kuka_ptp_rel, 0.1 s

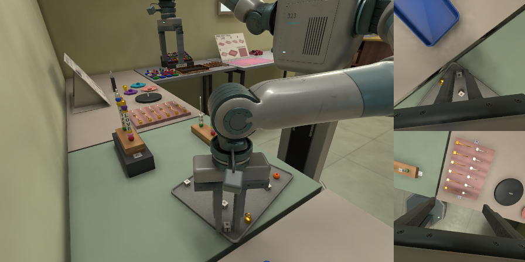R joints -19 125 14 121 116 -67 36, 459 -422 254, 0 0 -100, 0 -100 0, 128. L joints 78 25 -85 62 -99 84 -91, 756 218 23, 0 0 -100, 80 -60 0, 26. Torso joints 687. Base. Camera 970 408 400, -53 -70 -47, -78 62 -4

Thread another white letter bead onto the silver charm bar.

L: PTP_REL {A1 0.01, A2 -0.09, A3 -0.02, A4 -0.05, A5 0.01, A6 0.10, A7 0.06}
L: GRIP(10.1)
